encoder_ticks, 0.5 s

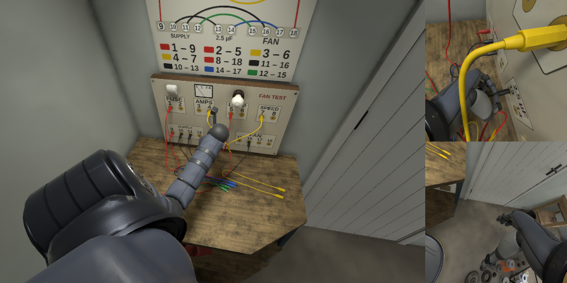R joints -9 4 -6 139 0 -101 1, 356 -196 161, -13 -5 -99, 99 10 -14, 96, tips 15 -12 123, 21 106 124, 4 106 125, -13 107 122, -28 104 102. L joints 11 15 19 90 -15 -86 127, 503 516 90, 64 11 -76, 59 -70 40, 0, tips 17 -37 106, 19 -54 107, 7 -44 66, -9 -40 58, -21 -40 53. Torso joints 815. Base. Head 49 46. Camera 96 56 729, 46 53 -71, 76 -65 0
1941,2092,1978,3630,2048,904,2055,96,15,-12,123,21,106,124,4,106,125,-13,107,122,-28,104,102,2175,2214,2260,3069,1876,1072,3493,0,17,-37,106,19,-54,107,7,-44,66,-9,-40,58,-21,-40,53,815,0,0,2048,2608,2569

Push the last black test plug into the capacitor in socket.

1942,2091,1977,3629,2047,904,2055,96,15,-12,123,21,106,124,4,106,125,-13,107,122,-28,104,102,2164,2211,2264,3094,1876,1065,3485,0,19,-45,101,21,-47,102,7,-43,67,-10,-41,60,-22,-41,53,816,1,0,2048,2607,2568
